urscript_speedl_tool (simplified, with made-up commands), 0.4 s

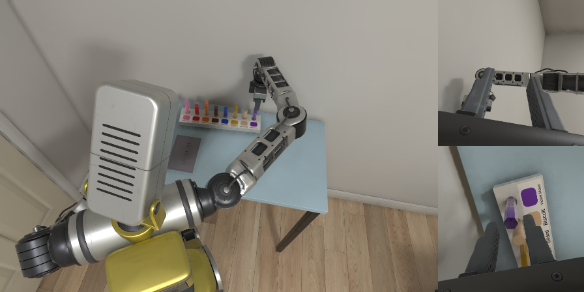R 192 873 791, 1 100 0, -13 0 -99, 30. L -184 752 583, 71 -66 26, 33 -1 -94, 40. Base. Camera 999, 3 84 55, 100 -3 0

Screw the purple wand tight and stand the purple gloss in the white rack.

right: speedl(in_tool([0.003, 0.087, -0.196, 0.00, 0.00, 0.00]), a=5)
right: rq_move(186)
left: speedl(in_tool([0.000, 0.000, 0.000, 0.00, 0.00, 0.00]), a=5)
left: rq_move(163)
set_base([0.000, 0.000, 0.000])
